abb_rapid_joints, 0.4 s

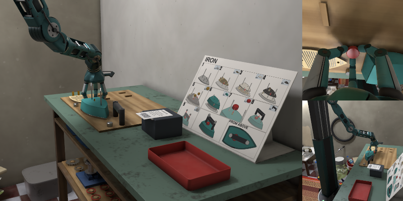R joints -41 22 51 34 -45 123, 394 331 24, 0 0 -100, -19 -98 0, 32, tips 0 -23 152, 22 12 152, -21 12 152. Torso joints 832. Base. Camera 238 -1181 440, 26 93 -26, 96 -27 1
MoveAbsJ [-41.1,21.9,50.7,34.3,-44.6,123.3], vmax, fine, tool0;
g_MoveTo 31.6;
Set_thumb [0.0,-23.1,152.3];
Set_index [21.6,12.5,152.1];
Set_middle [-21.0,12.1,151.7];
Set_torso [832.4];
Set_base [0.0,0.0,0.0];

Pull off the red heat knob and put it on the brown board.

MoveAbsJ [-41.1,22.0,50.3,34.4,-44.4,123.2], vmax, fine, tool0;
g_MoveTo 42.1;
Set_thumb [0.0,-31.0,152.2];
Set_index [27.2,15.8,152.1];
Set_middle [-26.0,15.7,151.8];
